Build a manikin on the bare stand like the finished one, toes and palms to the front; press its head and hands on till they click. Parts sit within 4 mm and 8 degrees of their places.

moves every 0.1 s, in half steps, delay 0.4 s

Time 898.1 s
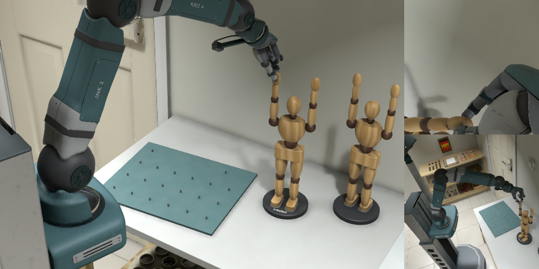C532 R540693632539591487532500595003t515533624i517558626m506544568e452615554

R504500504503510508500
R502500502504506504500
R500500498502504502500m500500501
hold
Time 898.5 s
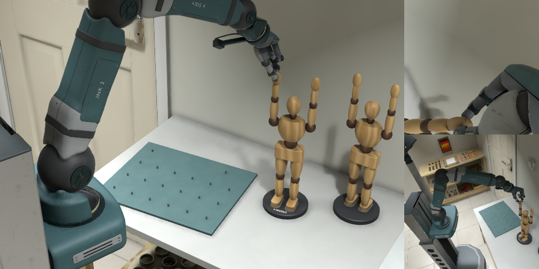C532 R540693633535593487537500593004t515532624i516558626m507544565e452616555

hold
R500502500t501506499i501494499
Rt500502500i500498500
Rt500499500i500501500
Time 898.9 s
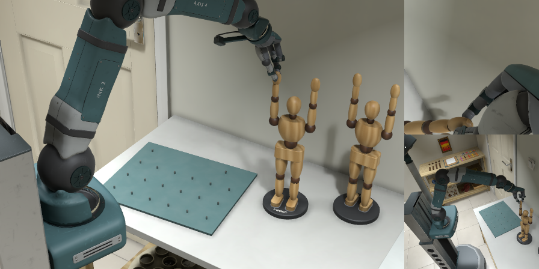C532 R541693633531594487540499591004t515532624i516558626m507545565e453616555

R500500500t500497500i500503500
Rt500495499i499505499
R500498500t500493500i499509499m500500502
Rt500497500i499507500m500501504
Ri500504500m500499506
Rm500500504
hold
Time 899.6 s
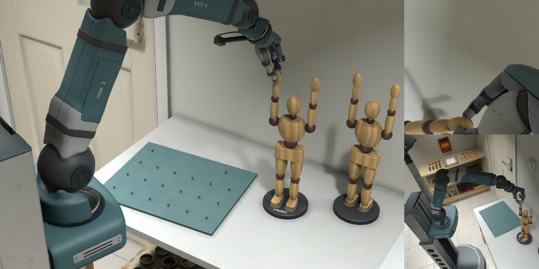C532 R541693633531594487540499591009t515529624i516561626m507545565e453616555

R500494500t500495500i500505500m500500502
R494466494t500491500i500509500
R483438485
R463432465m499500502
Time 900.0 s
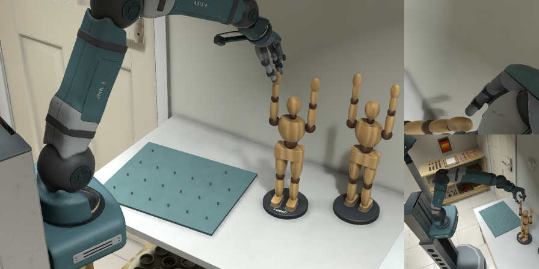C532 R541693633531594487540499591015t515526624i515568625m507544571e453616555

R442446449
R429470436m500499501
R425490434
R435504439
